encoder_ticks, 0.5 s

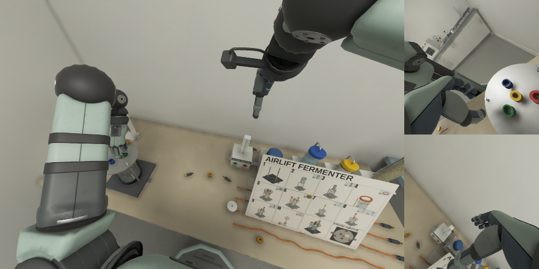R joints 158 8 68 88 74 -31 -11, 456 -24 513, 0 0 -100, 100 0 0, 81, tips 13 -10 103, 18 89 104, 3 90 105, -11 90 102. L joints 128 13 -46 81 -69 -79 -146, 375 420 250, 0 0 -100, 96 29 0, 32, tips 12 -17 104, 20 -62 105, 5 -62 105, -8 -34 55. Torso joints 745. Base. Camera 129 22 718, 66 19 -73, 27 -96 0
3846,2138,2825,3050,2892,1692,1918,81,13,-10,103,18,89,104,3,90,105,-11,90,102,3500,2191,1525,2968,1266,1149,386,32,12,-17,104,20,-62,105,5,-62,105,-8,-34,55,745,0,0,2048

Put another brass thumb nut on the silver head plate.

3847,2137,2825,3049,2892,1692,1918,81,13,-10,103,18,89,104,3,90,105,-11,90,102,3538,2266,1647,2991,1357,1151,548,39,13,-13,104,20,-65,105,5,-65,105,-8,-34,55,745,0,0,2048
